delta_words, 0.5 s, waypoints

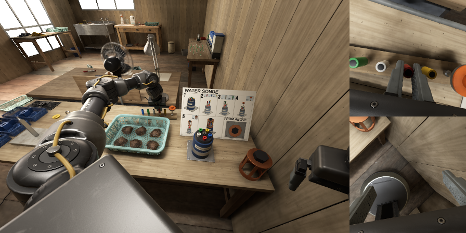R 302 274 78, 30 95 0, 78 -25 -57, 110. L -110 554 722, 2 92 39, 100 0 -5, 14. Head 40 41. Camera 633, 0 65 76, 100 0 0

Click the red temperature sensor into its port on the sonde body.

R near 1 L right 29 up 96 near 31 cw 5 close 14
